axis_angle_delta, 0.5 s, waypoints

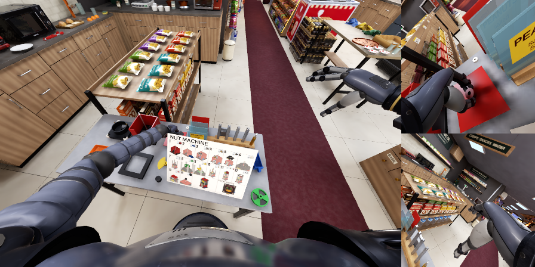R 460 -371 515, 52 24 -82, 74 35 57, 96, tips 15 -12 123, 21 106 124, 4 106 125, -13 107 122, -28 104 102. L 651 163 34, -1 0 -100, -98 18 1, 20, tips 16 -28 124, 24 -63 125, 6 -63 125, -10 -40 59, -21 -40 53. Base. Head -1 53. Camera 125 -2 777, 60 -1 -80, -2 -100 0

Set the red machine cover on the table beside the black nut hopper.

right position: 0.0 0.0 0.0; thumb: 0.0 0.0 0.0; index: 0.0 0.0 0.0; middle: 0.0 0.0 0.0; ring: 0.0 0.0 0.0
left position: 0.0 0.0 9.4; rotation: -0.09 -1.00 0.01 0.6; gripper: 0.6; thumb: 0.1 -1.7 -0.5; index: -0.1 0.9 -0.2; middle: 0.0 0.8 -0.3; ring: -0.1 -0.1 -0.2; little: 0.0 0.0 -0.1
